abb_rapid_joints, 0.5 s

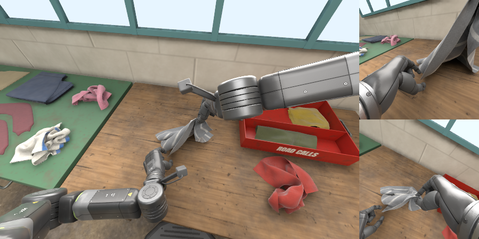R joints 121 30 -114 127 -118 65 -61, 421 -37 1011, 4 26 -97, 99 -13 0, 0, tips 13 39 123, 16 53 125, 6 45 63, -10 43 56, -22 42 51. L joints 28 32 -80 130 -31 -99 122, 369 76 831, 53 -30 -79, -74 -62 -26, 17, tips 15 -25 124, 16 -70 126, 6 -44 74, -10 -40 66, -21 -39 59. Torso joints 288. Base. Head 4 46. Camera 93 6 1376, 66 5 -75, 7 -100 0
T_ROB_R: MoveAbsJ [121.4,30.1,-114.4,127.2,-117.9,65.5,-61.2], vmax, fine, tool0;
T_ROB_R: g_MoveTo 0.0;
T_ROB_R: Set_thumb [13.5,39.3,123.4];
T_ROB_R: Set_index [16.5,53.0,124.8];
T_ROB_R: Set_middle [6.4,45.1,62.8];
T_ROB_R: Set_ring [-9.7,42.9,55.9];
T_ROB_R: Set_little [-21.8,41.6,51.1];
T_ROB_L: MoveAbsJ [28.3,32.0,-79.5,129.9,-31.1,-99.3,121.5], vmax, fine, tool0;
T_ROB_L: g_MoveTo 16.6;
T_ROB_L: Set_thumb [15.0,-25.1,124.4];
T_ROB_L: Set_index [15.5,-70.0,126.1];
T_ROB_L: Set_middle [6.3,-43.5,74.5];
T_ROB_L: Set_ring [-10.4,-39.7,66.0];
T_ROB_L: Set_little [-21.1,-39.1,59.1];
Set_torso [287.8];
Set_base [0.0,0.0,0.0];
Set_head [4.0,46.0];

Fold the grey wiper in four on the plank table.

T_ROB_R: Set_thumb [17.4,58.3,115.4];
T_ROB_R: Set_index [20.3,34.5,116.6];
T_ROB_R: Set_middle [6.4,45.0,62.6];
T_ROB_R: Set_ring [-9.8,43.1,55.7];
T_ROB_R: Set_little [-21.4,41.6,51.1];
T_ROB_L: MoveAbsJ [28.7,31.8,-78.9,129.0,-30.4,-98.6,121.4], vmax, fine, tool0;
T_ROB_L: g_MoveTo 14.3;
T_ROB_L: Set_thumb [15.0,-27.1,124.4];
T_ROB_L: Set_index [14.5,-68.0,126.1];
T_ROB_L: Set_middle [5.5,-43.7,74.2];
T_ROB_L: Set_ring [-10.5,-39.9,66.1];
T_ROB_L: Set_little [-20.7,-39.0,59.1];
Set_base [0.0,-0.1,0.0];
Set_head [4.1,46.1];
